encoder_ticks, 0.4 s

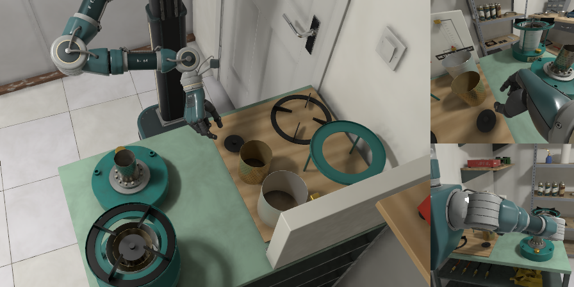R joints 58 44 -87 120 7 -78 143, 543 -61 125, 45 47 -76, 72 -69 0, 17, tips 15 24 124, 15 69 125, 7 43 74, -10 40 66, -21 39 59. Torso joints 803. Base. Camera 1228 -383 1212, -50 23 -84, 38 92 3
2707,2553,1053,3410,2132,1157,3672,17,15,24,124,15,69,125,7,43,74,-10,40,66,-21,39,59,803,0,0,2048

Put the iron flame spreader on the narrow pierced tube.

2667,2470,1015,3312,2074,1251,3654,18,15,23,124,15,70,125,6,44,75,-10,40,66,-21,39,60,804,0,0,2048
